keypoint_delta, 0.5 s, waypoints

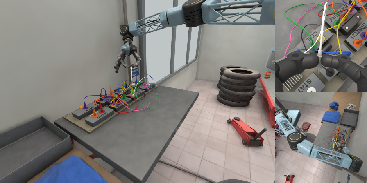R -56 187 864, 7 78 -62, -99 -2 -14, 2, tips 0 -16 159, 30 97 176, 0 9 160, -30 94 177. Base. Camera 378, -2 39 92, 100 5 0

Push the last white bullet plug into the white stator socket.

R526530570417484483428484501t500513492i500500500m500481488r500500500 B500500500
